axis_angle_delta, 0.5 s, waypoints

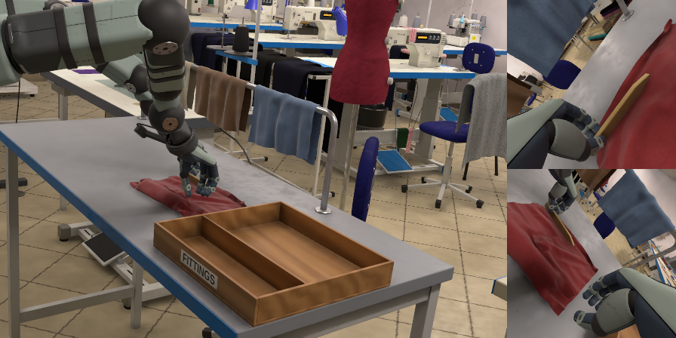R 544 -147 886, 0 0 -100, 99 13 0, 18, tips 12 24 104, 17 55 105, 3 55 105, -11 55 102. L 671 76 840, -1 -2 -100, -99 12 1, 4, tips 13 -33 103, 18 -49 105, 3 -49 104, -11 -48 102. Base. Camera -175 -1245 1354, 59 75 -30, 80 -60 9

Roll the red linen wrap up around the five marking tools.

right position: 0.0 0.0 0.0; gripper: 1.9; thumb: 0.0 0.0 0.0; index: 0.0 0.0 0.0; middle: 0.0 0.0 0.0; ring: 0.0 0.0 0.0
left position: 0.1 0.0 1.1; gripper: 0.0; thumb: 0.0 -1.1 -0.4; index: 0.0 0.8 -0.3; middle: 0.0 0.2 -0.1; ring: 0.0 0.1 0.0
base: 0.0 0.0 0.0
